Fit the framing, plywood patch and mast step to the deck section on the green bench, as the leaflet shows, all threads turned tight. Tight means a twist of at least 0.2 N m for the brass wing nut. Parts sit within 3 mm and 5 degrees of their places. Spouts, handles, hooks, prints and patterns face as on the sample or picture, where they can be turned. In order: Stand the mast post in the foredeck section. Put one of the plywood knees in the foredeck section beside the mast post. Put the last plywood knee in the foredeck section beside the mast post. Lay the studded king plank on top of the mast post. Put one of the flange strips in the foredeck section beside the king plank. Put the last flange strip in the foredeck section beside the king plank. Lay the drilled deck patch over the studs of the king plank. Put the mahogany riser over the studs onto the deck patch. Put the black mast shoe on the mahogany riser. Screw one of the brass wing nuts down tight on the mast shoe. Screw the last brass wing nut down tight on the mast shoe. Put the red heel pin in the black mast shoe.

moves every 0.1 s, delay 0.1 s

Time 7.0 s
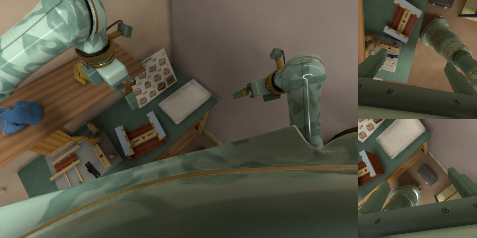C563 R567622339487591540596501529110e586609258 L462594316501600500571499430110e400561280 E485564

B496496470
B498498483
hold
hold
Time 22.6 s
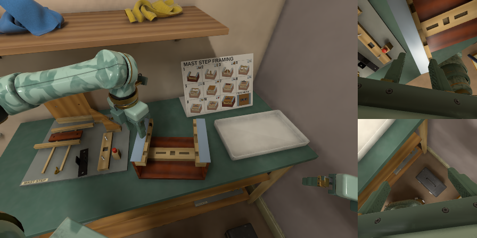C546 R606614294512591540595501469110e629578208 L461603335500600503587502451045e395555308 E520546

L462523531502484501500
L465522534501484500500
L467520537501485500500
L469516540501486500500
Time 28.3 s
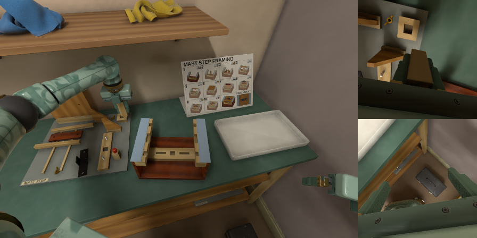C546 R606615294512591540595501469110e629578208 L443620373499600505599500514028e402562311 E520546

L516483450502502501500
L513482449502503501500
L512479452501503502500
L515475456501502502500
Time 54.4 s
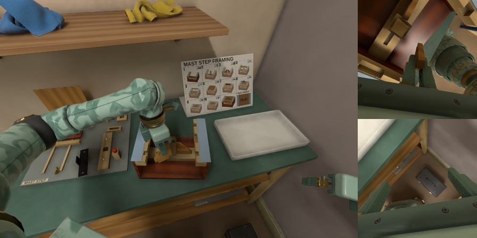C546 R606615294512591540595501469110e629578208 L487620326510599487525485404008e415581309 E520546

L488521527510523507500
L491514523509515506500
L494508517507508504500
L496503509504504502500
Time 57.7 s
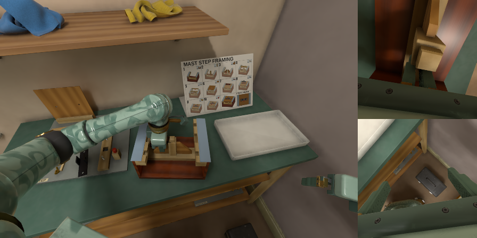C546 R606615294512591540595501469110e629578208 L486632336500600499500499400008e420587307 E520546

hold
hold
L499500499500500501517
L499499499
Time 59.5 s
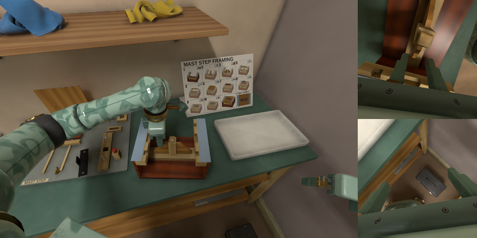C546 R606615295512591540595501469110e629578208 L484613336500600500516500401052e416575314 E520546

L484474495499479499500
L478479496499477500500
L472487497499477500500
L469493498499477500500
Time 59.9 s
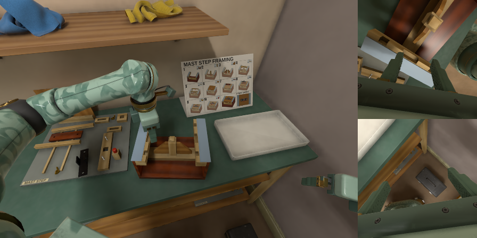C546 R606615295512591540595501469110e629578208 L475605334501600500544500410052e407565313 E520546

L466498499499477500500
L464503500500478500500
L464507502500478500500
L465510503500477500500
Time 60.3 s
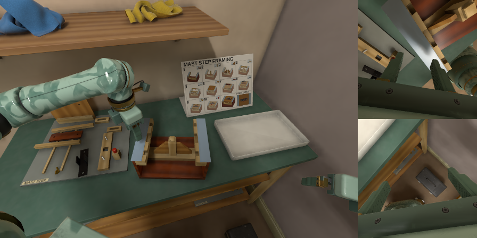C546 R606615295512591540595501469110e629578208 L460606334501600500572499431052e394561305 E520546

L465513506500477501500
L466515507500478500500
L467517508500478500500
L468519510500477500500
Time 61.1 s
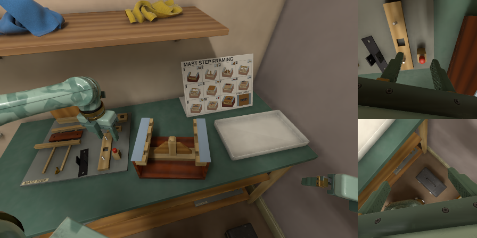C546 R606615295512591540595501469110e629578208 L432626340501600499600498497052e381556291 E520546

L479530503500480501500
L485527502500483501500
L491520500500488500500
L494513499500493500500
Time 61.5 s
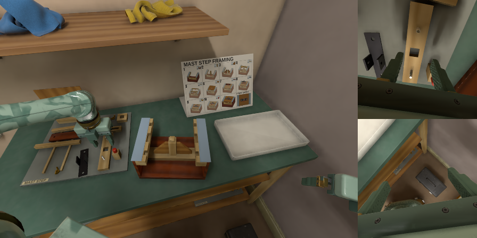C546 R606615295512591540595501469110e629578208 L426636341501600499598499519052e381558289 E520546

L497506499
hold
hold
L500499500
L500500500500499500500
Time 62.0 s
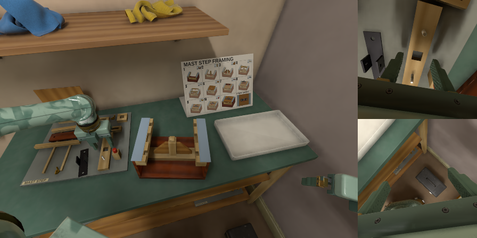C546 R606615295512591540595501469110e629578208 L425638341501600499598500521052e381558289 E520546

L500503500
L500507500
L499512500
L499515500
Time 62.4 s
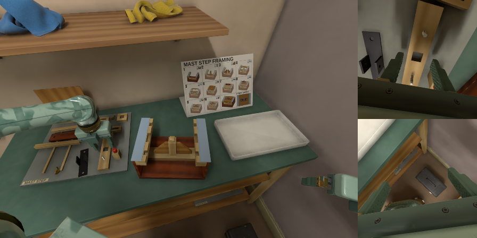C546 R606615295512591540595501469110e629578208 L425641341501600499598500522052e381560290 E520546

L500513499
L500509499
hold
hold
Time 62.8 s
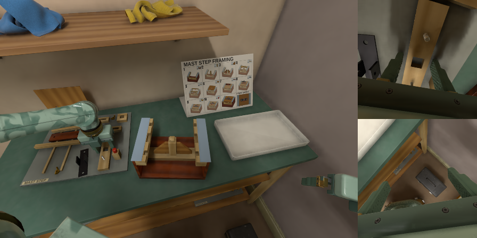C546 R606615295512591540595501469110e629578208 L425645341501600499598500522052e382562290 E520546

L500500500500500500460
L500500500500500500460
L501499500500500500460
hold
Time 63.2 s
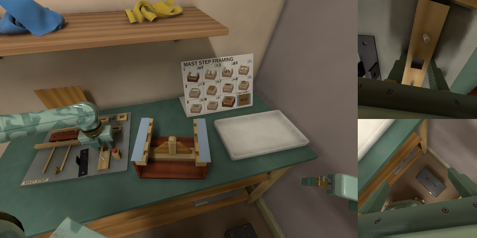C546 R606615295512591540595501469110e629578208 L425645341501600499598500522038e382562290 E520546

hold
hold
L499497499
L499493498500499500500
L500484497500497500500
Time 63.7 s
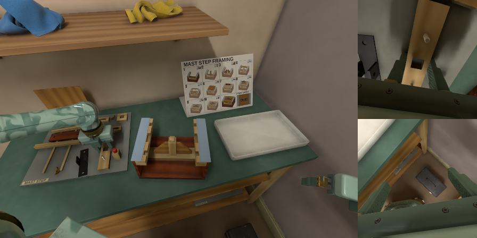C546 R606615295512591540595501469110e629578208 L425644341501600499598500522038e382561290 E520546

L501475496500494500500
L504466494499491500500
L508459492499488499500
L514456490499486499500
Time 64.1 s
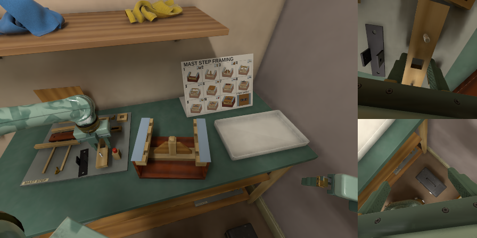C546 R606615295512591540595501469110e629578208 L426632339501600499595500532038e379554288 E520546

L521456489499484499500
L528459490499483500500
L534464491499482500500
L539471492499482499500
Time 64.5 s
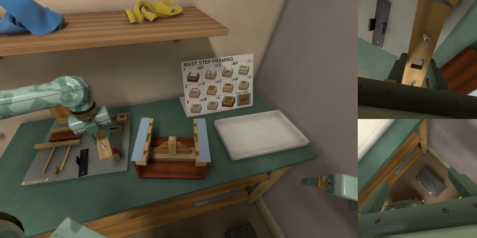C546 R606615295512591540595501469110e629578208 L436614335501600498584500554038e380552291 E520546

L542477493499482499500
L544483495499482500500
L544487496500482501500
L544491498500482501500
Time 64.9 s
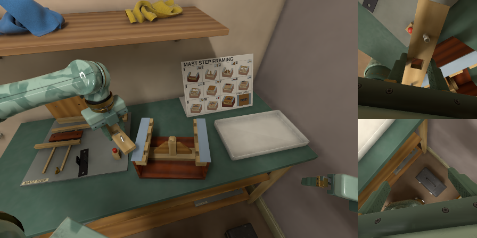C546 R606615295512591540595501469110e629578208 L454605333501600498567500574038e390558303 E520546

L543495499500482500500
L542497501500481500500
L541499502500481500500
L540501503500482500500
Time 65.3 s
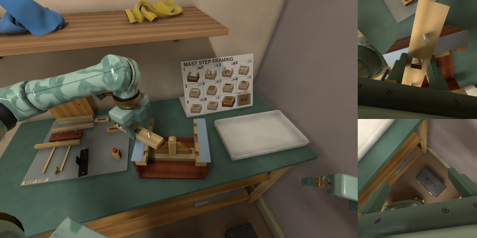C546 R606615295512591540595501469110e629578208 L472603333500600499544501590038e406559314 E520546

L538503503501482499500
L534505504501482499500
L530508504500483500500
L524510503500485500500
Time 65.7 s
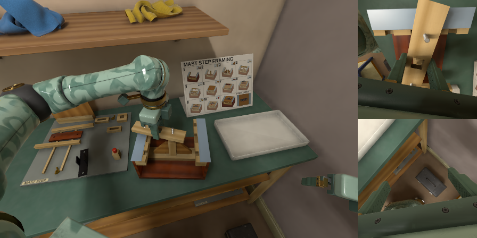C546 R606615295512591540595501469110e629578208 L488605335500600499519501598038e419560321 E520546

L519510503501487499500
L512508502500491499500
L506506501500494500500
L502503500
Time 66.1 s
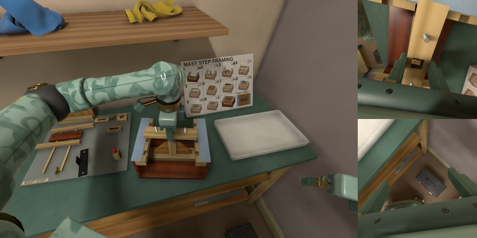C546 R606615295512591540595501469110e629578208 L495609336500600499502501600038e425562322 E520546

hold
hold
hold
L499503500500500502500
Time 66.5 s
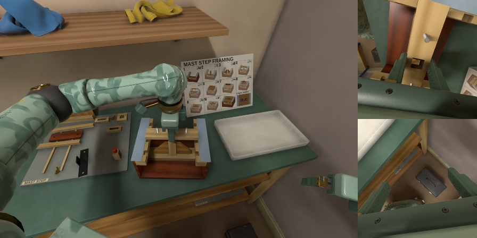C546 R606615295512591540595501469110e629578208 L496610336500600500500500600038e425562322 E520546

L499507500500500504500
L500507499
L500506499
L500504500
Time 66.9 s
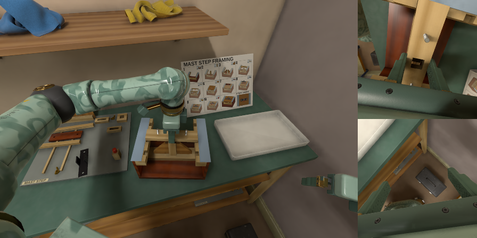C546 R606615295512591540595501469110e629578208 L495613336496600499500501600038e426563322 E520546

L501502500
L501502500500500499500
L500502499500500498500
L500501499500500498500
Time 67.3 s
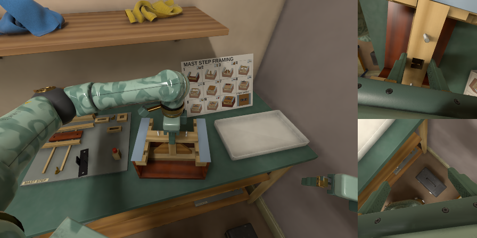C546 R606615295512591540595501469110e629578208 L496614337497600500500500600038e426564322 E520546

hold
hold
L499501500
L499501501499500497500e495507496
L498501500
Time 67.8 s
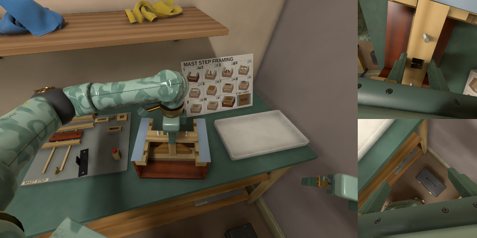C546 R606615295512591540595501469110e629578208 L495614337498600499500501600038e426565322 E520546

L499502498
L500502498
L502502498
L502502500
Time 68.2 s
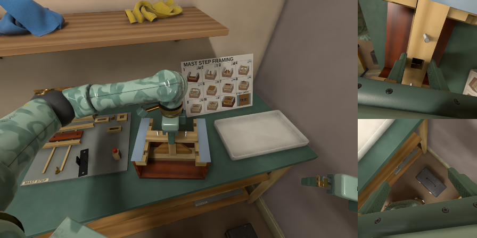C546 R606615295512591540595501469110e629578208 L495614337498600500500500600038e426565322 E520546

hold
hold
L499499500
hold
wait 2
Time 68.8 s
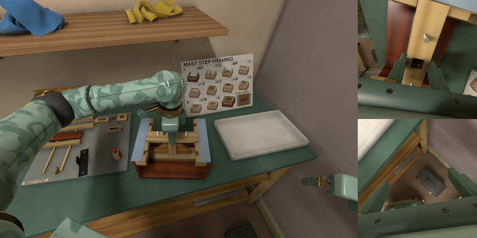C546 R606615295512591540595501469110e629578208 L496614337500600499500501600038e425566321 E520546

L500501500
L500503500
L499505500
L499505500
L500505500
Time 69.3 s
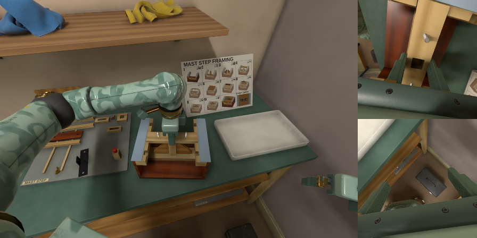C546 R606615295512591540595501469110e629578208 L496616337500600499500501600038e425567321 E520546

L500506500
L499506500
L499506500
L499508500
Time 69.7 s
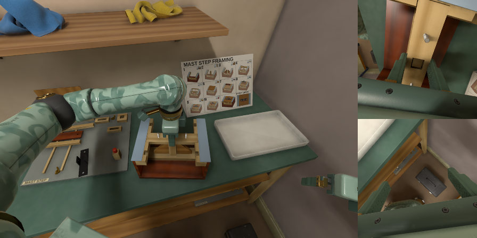C546 R606615295512591540595501469110e629578209 L496617337500600500500500600038e425568321 E520546

L499510500
L499512500
L499514500
L499516500500499501500
L499519500
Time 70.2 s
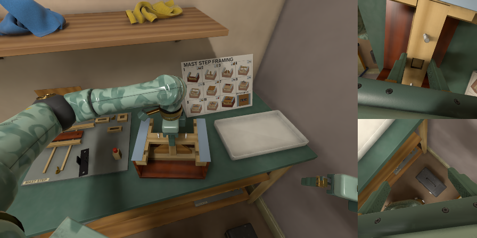C546 R606615295512591540595501469110e629579209 L496617338500600499500501600038e425568321 E520546

L499521500
L500501502500500500500
L500501501
hold
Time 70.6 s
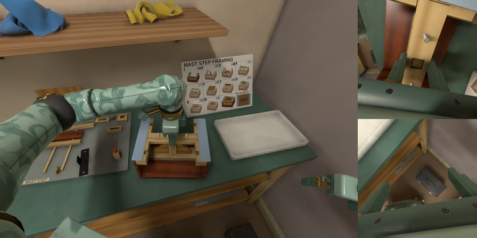C546 R606616295512591540595501469110e629578208 L496617337500600499500501600038e425567321 E520546

R500499499
hold
hold
L499500499500499501514
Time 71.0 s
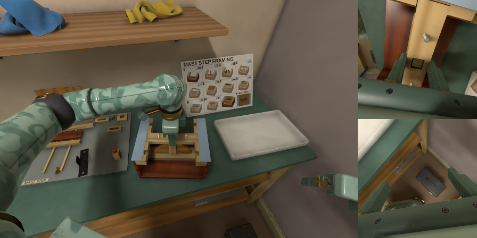C546 R606615295512591540595501469110e629578208 L496617337500600499500501600038e425567321 E520546

hold
L499500499
hold
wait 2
L500499499500500500500
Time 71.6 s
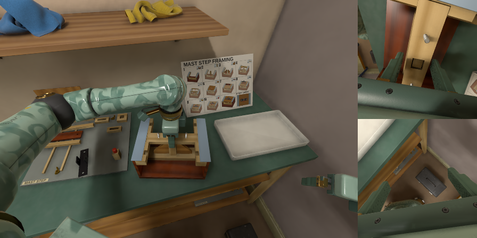C546 R606615295512591540595501469110e629578208 L495617337499600499499501600052e425567321 E520546

L500499500
hold
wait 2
L500498499
L500495499
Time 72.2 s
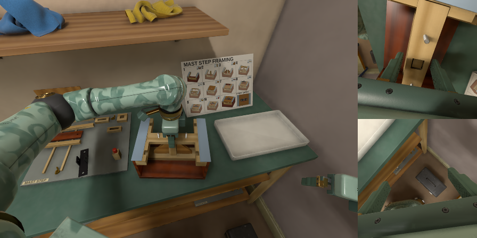C546 R606615295512591540595501469110e629578208 L495617337500600499500501600052e425567321 E520546

L500490500
L498486500
L493482500
L485478500500499500476
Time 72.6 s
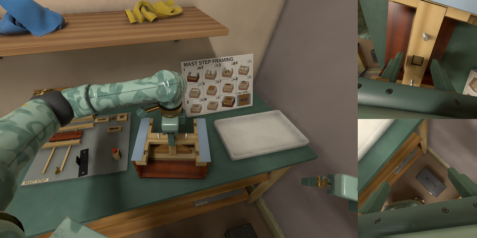C546 R606615295512591540595501469110e629578208 L495612337500600499500501600052e424563322 E520546

L473479500
L463483500500498500500
L455490500500498500500
L449497500500498500500
